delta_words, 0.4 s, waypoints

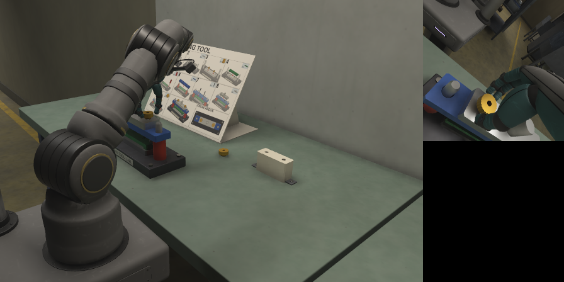R -166 350 998, 0 100 0, -83 0 -55, 34, tips 13 16 105, 20 63 106, 5 62 105. Base. Camera 500, 1 40 92, 100 -2 0

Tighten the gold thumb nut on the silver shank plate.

R left 1 down 1 tipaway 0 close 8t500505500i500494500m500495500 B500500500
